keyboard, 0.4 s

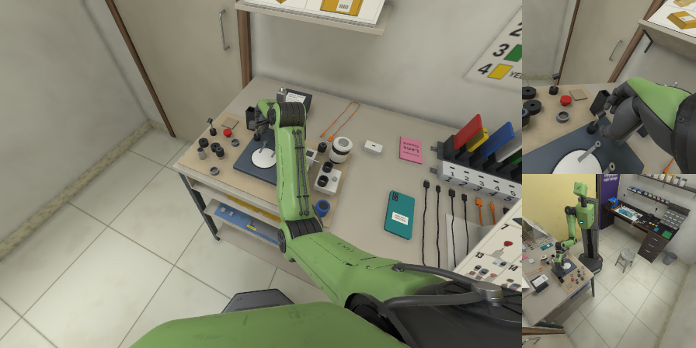R -1 484 544, -18 95 25, -15 -27 95, 32, tips 15 23 124, 24 70 125, 7 70 125, -10 40 66. Base. Camera 604, 0 82 58, 100 0 0

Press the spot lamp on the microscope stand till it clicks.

> d2 f5
